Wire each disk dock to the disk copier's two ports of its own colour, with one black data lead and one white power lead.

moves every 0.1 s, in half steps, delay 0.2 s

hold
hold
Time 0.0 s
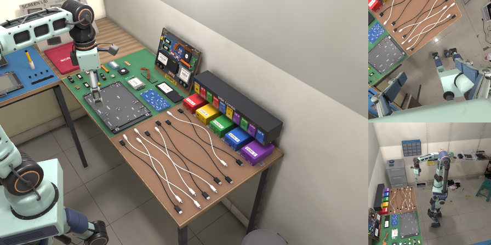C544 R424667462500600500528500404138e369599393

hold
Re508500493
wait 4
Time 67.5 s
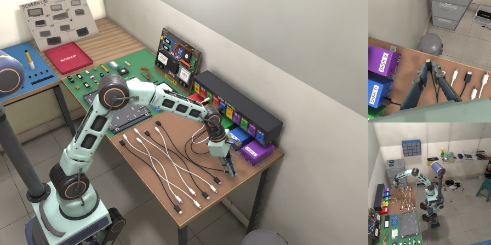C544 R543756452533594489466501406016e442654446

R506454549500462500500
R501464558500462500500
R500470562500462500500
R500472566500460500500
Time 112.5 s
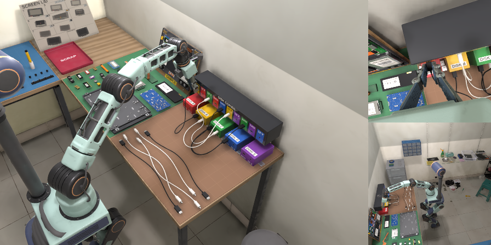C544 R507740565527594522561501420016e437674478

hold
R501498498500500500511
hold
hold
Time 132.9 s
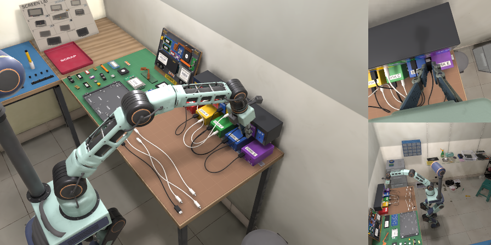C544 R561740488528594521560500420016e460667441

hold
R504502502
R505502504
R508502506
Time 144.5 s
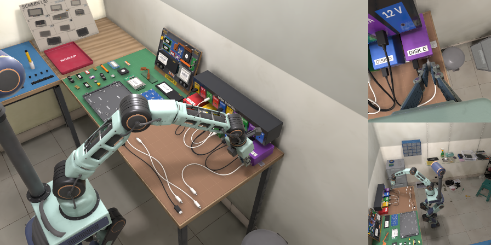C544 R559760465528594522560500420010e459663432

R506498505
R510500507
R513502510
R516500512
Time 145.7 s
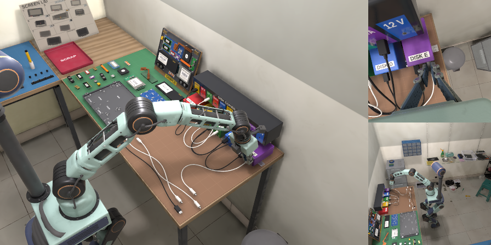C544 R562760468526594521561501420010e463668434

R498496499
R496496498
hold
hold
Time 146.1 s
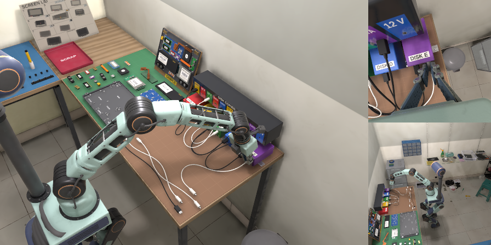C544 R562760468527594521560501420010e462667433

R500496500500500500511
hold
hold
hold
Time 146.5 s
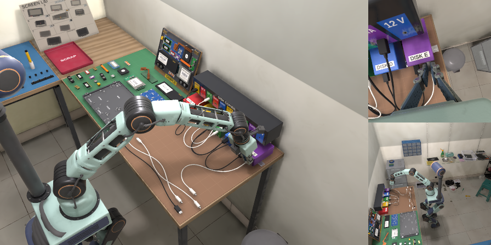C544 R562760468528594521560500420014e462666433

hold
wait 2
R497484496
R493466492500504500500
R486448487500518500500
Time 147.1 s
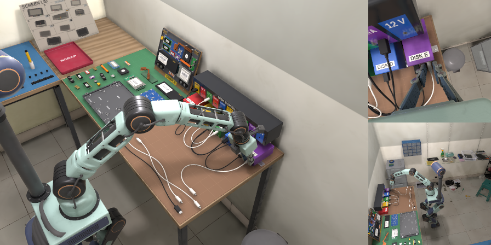C544 R562760468528594522560500420021e462666433

R479440484499530502500
R474440481499536502500
R467450476500538500500
R455466472500540500500
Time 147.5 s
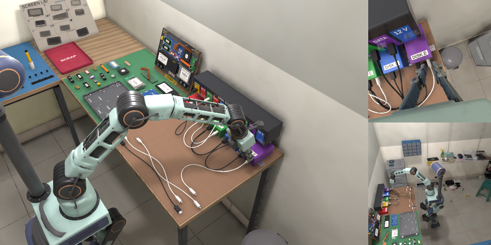C544 R559748465531594517547501412021e453658435

R446478470500540500500
R441488470499538502500
R438492467499538502500
R437498466499538502500
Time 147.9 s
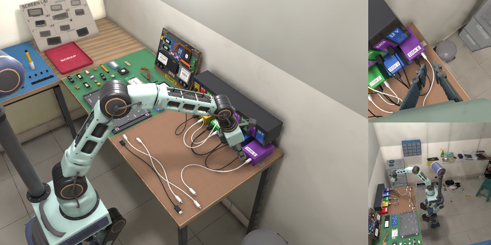C544 R548741459535593508519501402021e440650436

R436502468499538502500
R438508468499538502500
R439516469499540502500
R438522468499540502500
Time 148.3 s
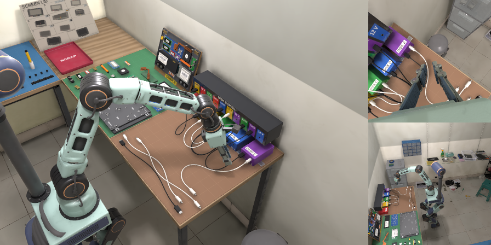C544 R534741452535594498491502400021e428644435

R438524467499538502500
R437524466499540502500
R438524468500540500500
R439526469499540502500
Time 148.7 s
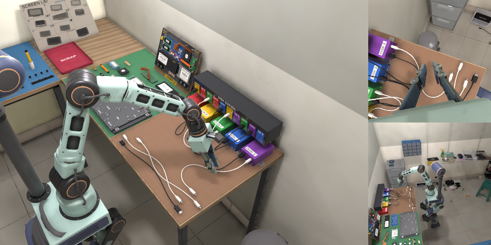C544 R522745445533594489465501406021e422642435

R441528470499538502500
R447534473499538502500
R454538476500536500500
R470532484500526500500
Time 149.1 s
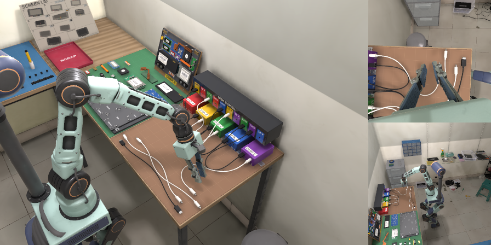C544 R508752438527594479437501423021e416640434

R480522491499518502500
R491512496
R498504499
hold
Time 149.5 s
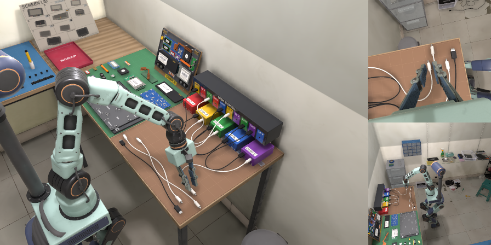C544 R501758434523594475424501435021e417640436

hold
R503508504
R506518505500502500500
R509530509
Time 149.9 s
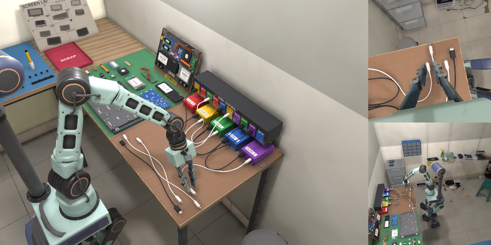C544 R501758434523594475424501435021e417640436

R507534508
R505532504
R502524501
R500512500
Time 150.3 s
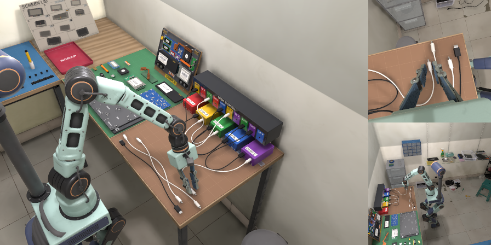C544 R503765436522594474423500436021e422643441

hold
hold
R500502500500500500479
hold
hold
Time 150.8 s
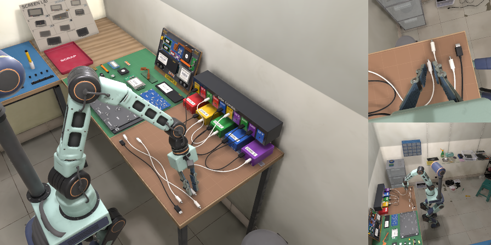C544 R503767436522594474423501436021e422644442

R500500500
hold
hold
hold
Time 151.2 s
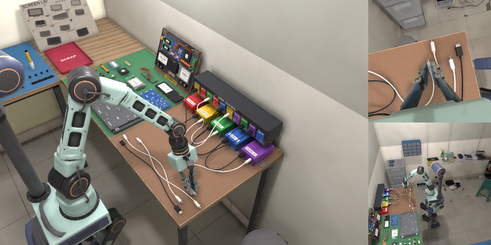C544 R503767436522594474423501436011e422644442

hold
R501486503500498500500
R504470506500494500500
R509452513500484500500
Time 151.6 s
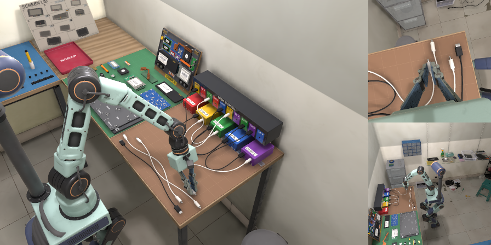C544 R503767436522594474423501436010e422643441

R516444523500472500500
R519440531500466500500
R522442537500464500500
R524452542500464500500
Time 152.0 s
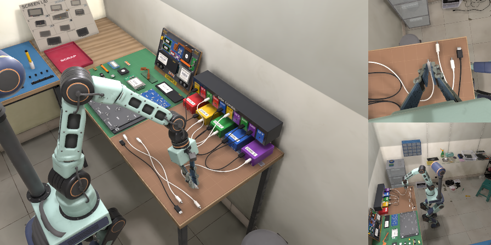C544 R505758439525594477432501427010e418641437

R527460550500462500500
R531472557500464500500
R534478564500462500500
R536484565500462500500
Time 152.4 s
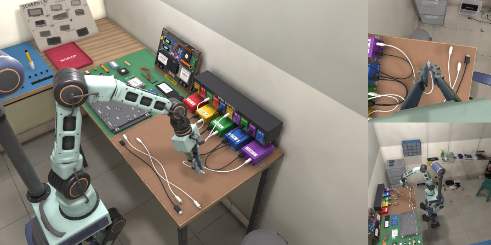C544 R511746450531594486457501410010e416640434

R536484565501464498500
R533486566503464499500
R534484569503462499500
R533486566501464498500
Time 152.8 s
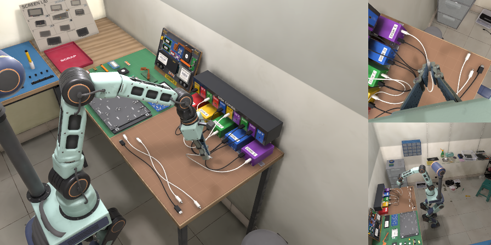C544 R519742464534594495484500401010e421642437

R533484566501462498500
R534484564500462500500
R534484564500464500500
R535486567501464498500
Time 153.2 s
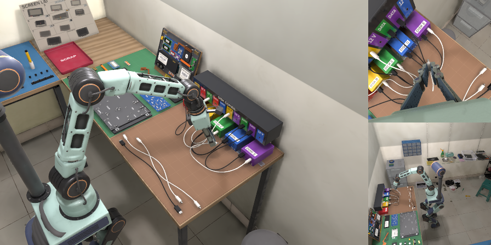C544 R525739477534594504509501400010e426644440

R535486567503464499500
R537490562503464499500
R541500559501466498500
R547516555501468498500
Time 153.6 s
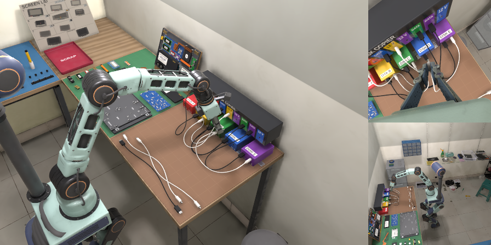C544 R533735493531594514539501408010e437650445

R549526547501474498500
R541524535502482501500
R531514523503490499500
R515504511501496498500
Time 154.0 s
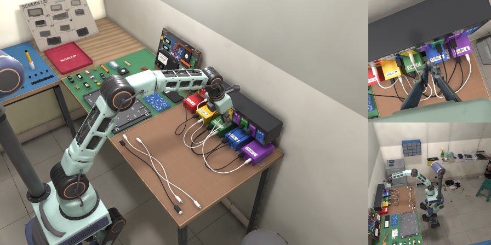C544 R542738503528594520557500418010e446658448

R505500504
hold
hold
R502500501
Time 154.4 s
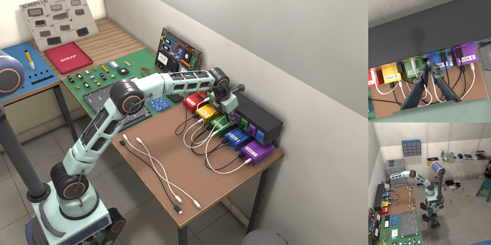C544 R546740507527594522561500420010e451662450

R505502503
R509502504
R512500508
R513500510
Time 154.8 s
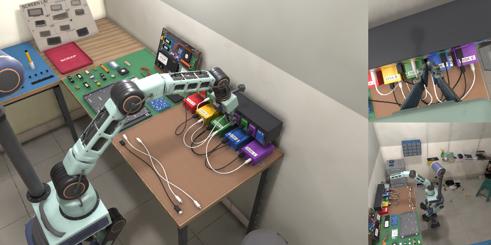C544 R547740507528594521560500420010e452663450

R516502512
R522500515
R522498515
R520500514
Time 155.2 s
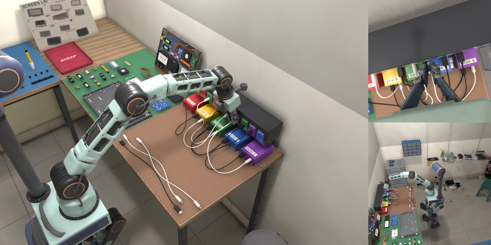C544 R549740509526594521561501421010e455667452

hold
hold
R507498503
R499498497
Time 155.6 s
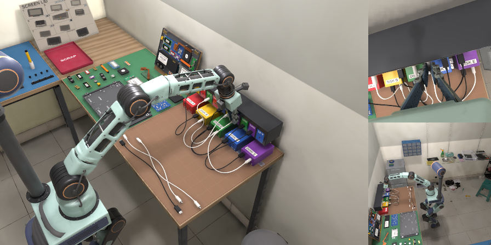C544 R550741509526595520561501420010e456669453

R497498496
hold
hold
R501498498500500500511
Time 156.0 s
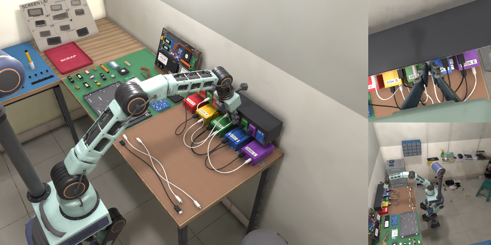C544 R550741509528594522561500420010e454666452

hold
hold
hold
R502500501
hold
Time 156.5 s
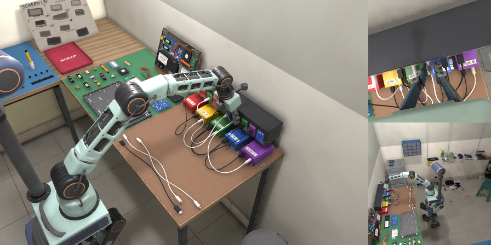C544 R550740509528594522561500420021e454666452

R500500500
hold
hold
R496486498
R490472493500504500500
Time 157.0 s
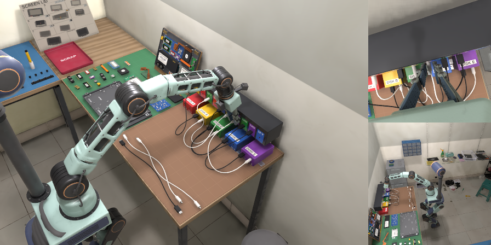C544 R550740509528594522561500420021e454666452

R481460480500514500500
R470462466499524502500
R458476447499532502500
R450496432500536500500
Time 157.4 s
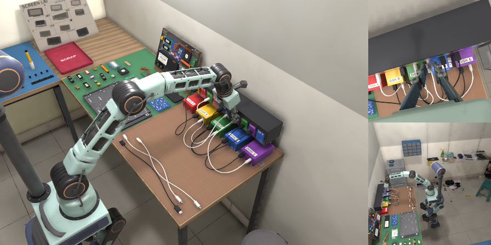C544 R548735507529594520557501418021e451663451

R448506427500536500500
R448506427499536502500
R449510430499536502500
R447514429499536502500
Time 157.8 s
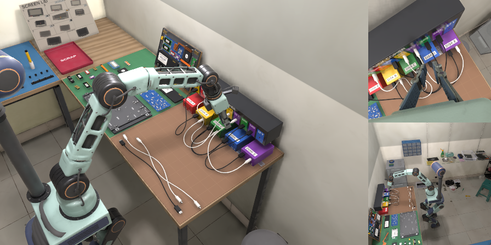C544 R536733492533594512531501405021e434649444

R447516429499536502500
R449518430499536502500
R447522429497536501500
R449524430497536501500
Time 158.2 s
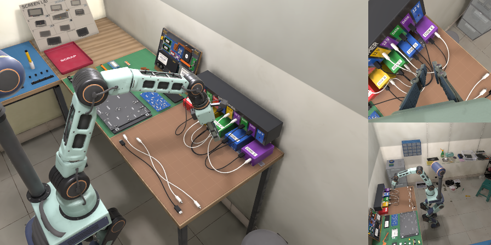C544 R526736478535594504508502400021e426644440

R449524430499536502500
R449524430499538502500
R449524430499538502500
R448526431499536502500
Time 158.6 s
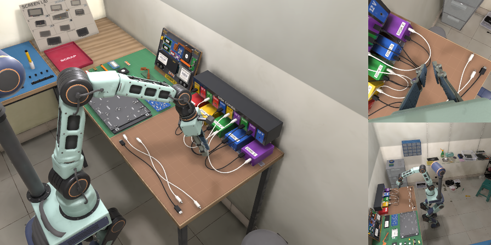C544 R514741460534594494477502403021e415639433

R449524430500536500500
R449524430500536500500
R448524431499536502500
R450528432499536502500
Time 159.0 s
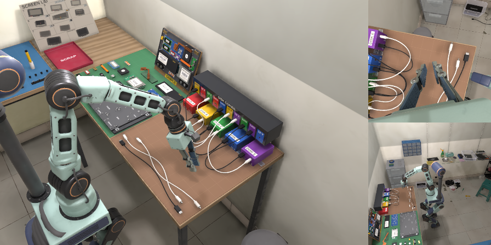C544 R504746447531594486454502411021e411638428

R454534438499536502500
R460538448499532502500
R473536463497524501500
R485526480499516502500
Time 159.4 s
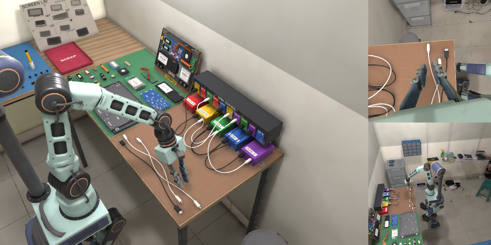C544 R492754431525594478430502429021e407637422

R493514492
R498504499500502500500
R500500500
hold
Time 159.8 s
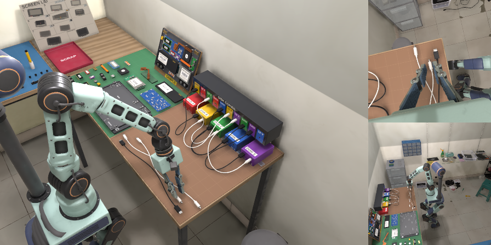C544 R489758427522594475423501436021e408637424

R500500500
R500508500
R500520500
R502528501500502500500
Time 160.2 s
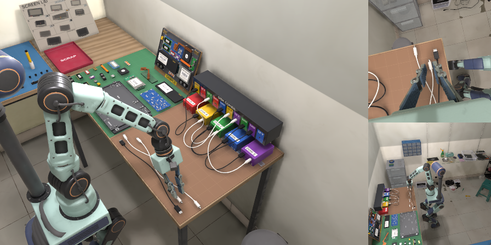C544 R489759427522594475423501436021e408637424

R502532501
R502530501500502500500
R500524500
R500514500
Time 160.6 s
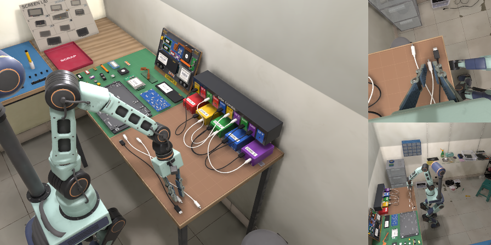C544 R489765427522594474422501437021e412638428

hold
R500502500500500500479
hold
hold
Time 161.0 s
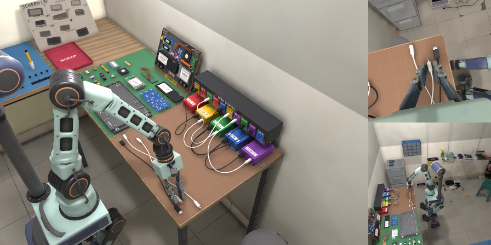C544 R489767427522594474422501437020e414639430

R500500500
hold
hold
hold
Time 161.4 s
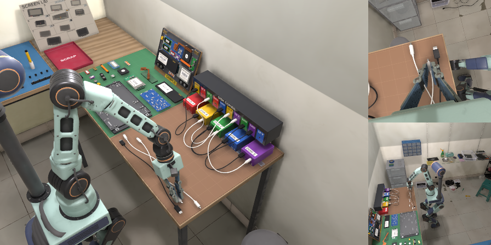C544 R489767427522594474422501437010e414639430

hold
R501484503500498500500
R500466509500494500500
R501442527500484500500
R504430548500472500500
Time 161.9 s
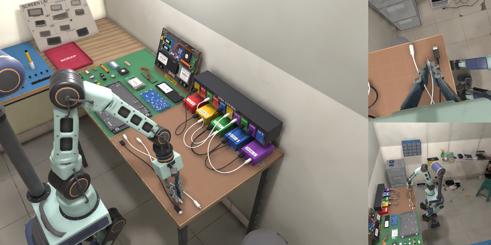C544 R489766427522594474422501437010e413638430

R504440572500466500500
R501460591500464500500
R500474604500462500500
R501480606500462500500
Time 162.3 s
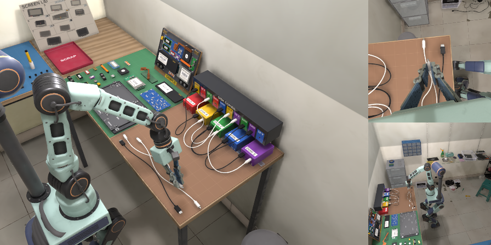C544 R490753437527594479435501424010e406637422

R501486606500464500500
R501486606500464500500
R501484606502462501500
R501484606502462501500
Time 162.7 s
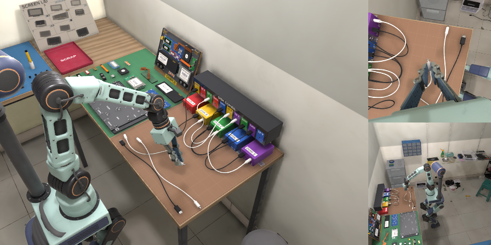C544 R490748463532594487462500408010e407637428

R500484608503464499500
R501484606503464499500e507510541
R501484606500462500500
R500484608500464500500
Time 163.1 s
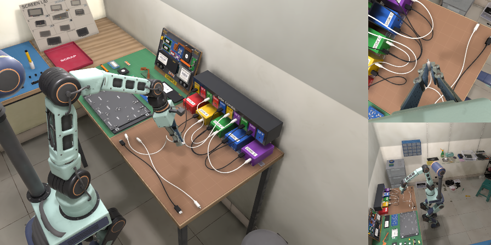C544 R490745484534594495485500401010e409638434

R501484606503464499500
R500484608503462499500
R501484606503462499500
R501486606502464501500
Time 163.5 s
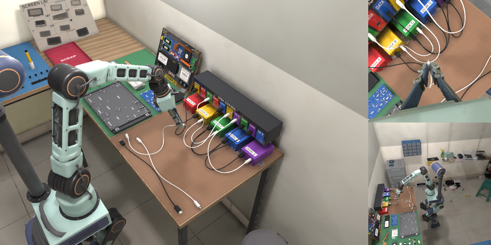C544 R490741510534594506516500401010e413642446

R502494605502464501500
R506508600501462498500
R515542576501466498500
R523574555503472499500
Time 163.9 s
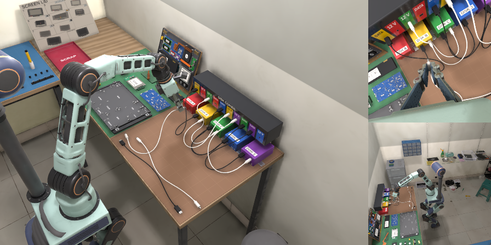C544 R490739533530594515543500410010e419649457

R518586542503480499500
R508580539503488499500
R504556533
R504532524500498500500
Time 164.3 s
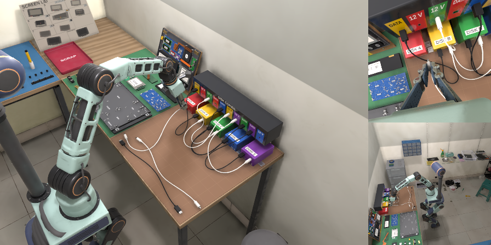C544 R494754545527594521559500420010e427657466

R504514511
hold
hold
hold
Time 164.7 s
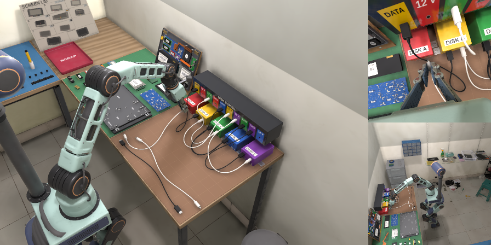C544 R495760550527594521561500420010e429660469

hold
R502500501
R504500502
R507500503
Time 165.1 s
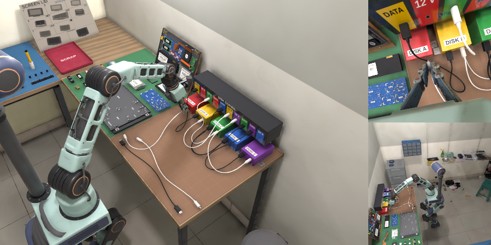C544 R495760550527594521560501420010e429660469

R510500507
R513500510
R516502512
R522500515
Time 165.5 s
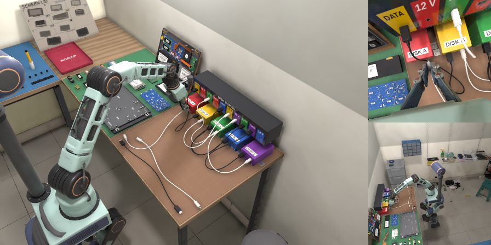C544 R496760550527594521561500420010e430661470

R522498515
R520498514
hold
hold
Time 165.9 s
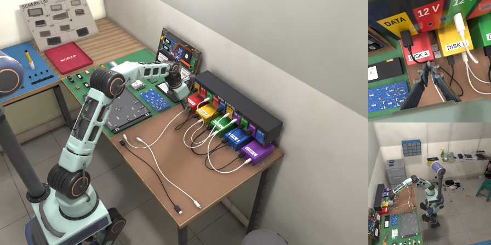C544 R498760552525595520561500420010e432664472

hold
R507498503
R499498497
R499498497
